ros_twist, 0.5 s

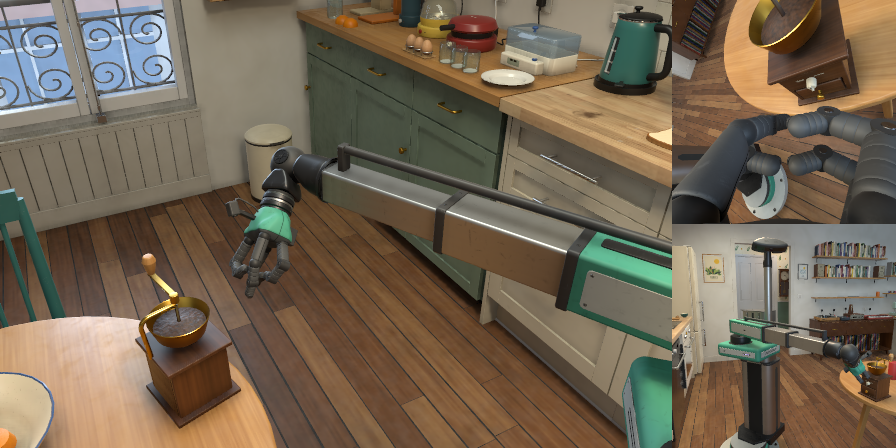R 159 817 891, -80 2 -60, 41 74 -53, 0, tips 0 0 146, 18 11 108, -18 11 108, -18 -11 108. Camera -544 415 1500, 81 28 -52, 31 -95 -2

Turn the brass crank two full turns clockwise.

twist: {linear: {x: 0.000, y: 0.000, z: 0.100}, angular: {x: 0.00, y: 0.00, z: 0.00}}
gripper: {position: 0.000}
thumb: {thumb_x: 0.000, thumb_y: 0.000, thumb_z: 0.000}
index: {index_x: 0.000, index_y: 0.000, index_z: 0.000}
middle: {middle_x: 0.000, middle_y: 0.000, middle_z: 0.000}
ring: {ring_x: 0.000, ring_y: 0.000, ring_z: 0.000}
